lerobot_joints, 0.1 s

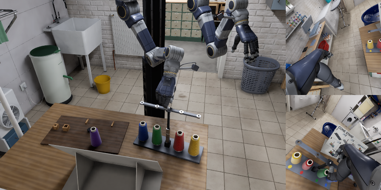R joints -34 40 30 78 -43 -83 36, 599 -154 1140, 1 0 -100, 79 -61 1, 22, tips 17 21 106, 17 72 108, 6 43 74, -10 41 64, -21 38 59. L joints 13 46 -7 107 10 -115 1, 514 234 1295, 0 0 -100, -100 0 0, 96, tips 15 12 123, 21 -106 124, 4 -106 125, -13 -107 122, -28 -104 102. Torso joints 832. Base. Camera 1337 -452 1756, -80 19 -57, 26 96 -4
{"right_j1.pos": -34.0, "right_j2.pos": 40.4, "right_j3.pos": 29.9, "right_j4.pos": 78.1, "right_j5.pos": -43.2, "right_j6.pos": -82.7, "right_j7.pos": 36.4, "right_grip.pos": 22, "right_thumb_x.pos": 16.8, "right_thumb_y.pos": 21.1, "right_thumb_z.pos": 106.3, "right_index_x.pos": 16.5, "right_index_y.pos": 72.2, "right_index_z.pos": 107.9, "right_middle_x.pos": 6.5, "right_middle_y.pos": 43.2, "right_middle_z.pos": 73.8, "right_ring_x.pos": -10.2, "right_ring_y.pos": 40.9, "right_ring_z.pos": 63.8, "right_little_x.pos": -21.1, "right_little_y.pos": 38.4, "right_little_z.pos": 58.5, "left_j1.pos": 12.7, "left_j2.pos": 45.8, "left_j3.pos": -7.1, "left_j4.pos": 107.3, "left_j5.pos": 9.7, "left_j6.pos": -115.5, "left_j7.pos": 1.1, "left_grip.pos": 100, "left_thumb_x.pos": 15.0, "left_thumb_y.pos": 12.0, "left_thumb_z.pos": 123.1, "left_index_x.pos": 21.1, "left_index_y.pos": -105.7, "left_index_z.pos": 124.2, "left_middle_x.pos": 4.0, "left_middle_y.pos": -106.2, "left_middle_z.pos": 125.3, "left_ring_x.pos": -12.6, "left_ring_y.pos": -106.9, "left_ring_z.pos": 121.5, "left_little_x.pos": -28.2, "left_little_y.pos": -104.4, "left_little_z.pos": 102.2, "t1.pos": 831.7, "forward.pos": 0.0, "left.pos": 0.0, "turn_left.pos": 0.0}

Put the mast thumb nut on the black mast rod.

{"right_j1.pos": -34.2, "right_j2.pos": 41.6, "right_j3.pos": 30.2, "right_j4.pos": 78.9, "right_j5.pos": -43.7, "right_j6.pos": -84.1, "right_j7.pos": 35.2, "right_grip.pos": 23, "right_thumb_x.pos": 16.4, "right_thumb_y.pos": 21.4, "right_thumb_z.pos": 106.7, "right_index_x.pos": 16.7, "right_index_y.pos": 73.0, "right_index_z.pos": 108.1, "right_middle_x.pos": 6.5, "right_middle_y.pos": 43.2, "right_middle_z.pos": 73.4, "right_ring_x.pos": -10.2, "right_ring_y.pos": 41.0, "right_ring_z.pos": 65.8, "right_little_x.pos": -20.6, "right_little_y.pos": 38.6, "right_little_z.pos": 59.1, "left_j1.pos": 12.7, "left_j2.pos": 45.8, "left_j3.pos": -7.1, "left_j4.pos": 107.3, "left_j5.pos": 9.7, "left_j6.pos": -115.5, "left_j7.pos": 1.1, "left_grip.pos": 100, "left_thumb_x.pos": 15.0, "left_thumb_y.pos": 12.0, "left_thumb_z.pos": 123.1, "left_index_x.pos": 21.1, "left_index_y.pos": -105.7, "left_index_z.pos": 124.2, "left_middle_x.pos": 4.0, "left_middle_y.pos": -106.2, "left_middle_z.pos": 125.3, "left_ring_x.pos": -12.6, "left_ring_y.pos": -106.9, "left_ring_z.pos": 121.5, "left_little_x.pos": -28.2, "left_little_y.pos": -104.4, "left_little_z.pos": 102.2, "t1.pos": 831.7, "forward.pos": -0.2, "left.pos": 0.0, "turn_left.pos": 0.0}
